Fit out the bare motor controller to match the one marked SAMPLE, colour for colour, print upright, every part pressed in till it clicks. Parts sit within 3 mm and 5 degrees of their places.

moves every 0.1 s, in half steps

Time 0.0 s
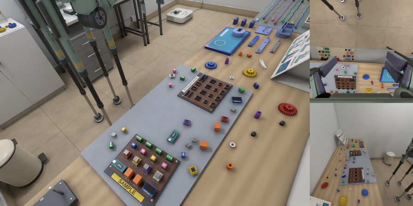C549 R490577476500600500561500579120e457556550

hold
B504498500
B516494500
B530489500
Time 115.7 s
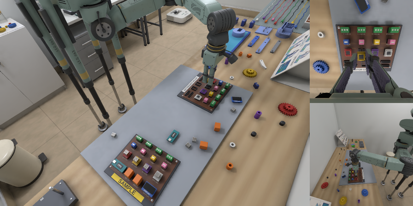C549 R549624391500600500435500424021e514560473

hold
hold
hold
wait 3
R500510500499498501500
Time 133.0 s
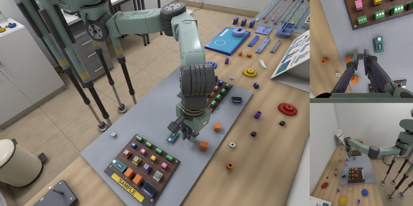C549 R519624321500600500436500577014e513566411

R527480554501528501500
R532492566501534501500
R534500570500536500500
R535500572500536500500
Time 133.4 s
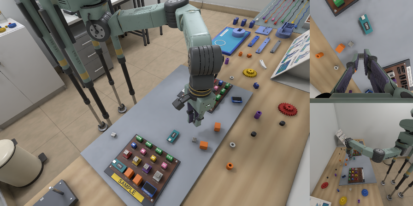C549 R527621336501600499460501592013e517565424

R535500572501536501500
R534500570501536501500
R534500570501536501500
R534500570501536501500
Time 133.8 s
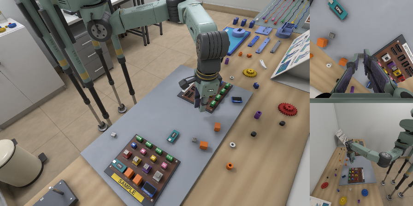C549 R534621352500600500487500599013e519566439

R535500574500538500500
R536500573500538500500
R535500572500536500500e499514559
R534500570501536501500
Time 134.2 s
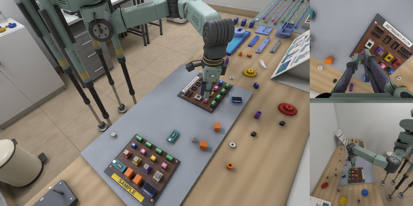C549 R542621368500600499515501599013e519568454

R535502572503536500500
R534500570501536499500
R535500572500538500500
R534500570500536500500
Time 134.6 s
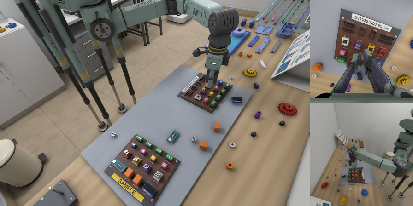C549 R549621384500600500543500591013e517569467

R534500570500536500500
R531500567500534500500
R526506553500526500500
R518512536501518499500
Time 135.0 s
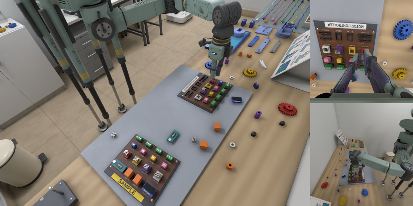C549 R555622398500600499562501578013e514571477

R511514520501510499500
R503510506500504500500
R500506500
R500502500
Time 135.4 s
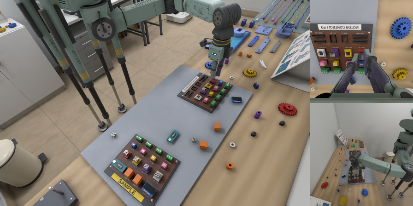C549 R556624399500600500565500576013e514572478

hold
hold
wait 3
R501506499502500493500
R503514497502500484500
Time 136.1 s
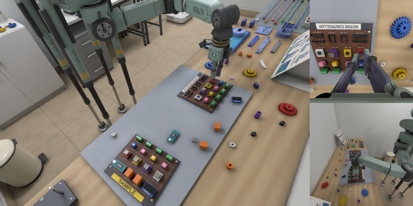C549 R556625399504600500564497576013e514572478

R501516499502500482500
R499514499500500483500
R499512499
R499510501500500497500
